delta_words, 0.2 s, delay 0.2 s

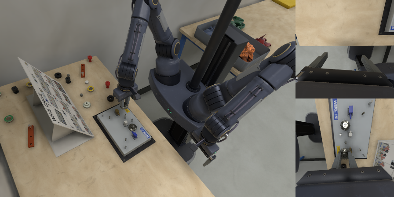R 0 803 617, 0 100 0, -75 0 -66, 21. L 336 796 378, 0 100 0, -53 0 85, 110. Base. Camera 1791, 11 77 63, 99 -15 0

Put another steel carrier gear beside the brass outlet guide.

R right 11 down 32 near 22 ccw 2 close 21 L right 0 B500500500
